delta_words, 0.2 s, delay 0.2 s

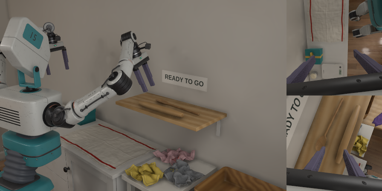R 23 390 1464, 37 93 0, -52 21 -83, 60. L -527 372 1807, 12 99 -1, -61 7 -79, 128. Base. Camera 839, 0 29 96, 100 1 0

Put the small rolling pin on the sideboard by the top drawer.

R right 6 down 7 near 12 tipnear 2 cw 2 tipright 1 L left 5 down 17 away 17 tipnear 4 ccw 16 B500500500
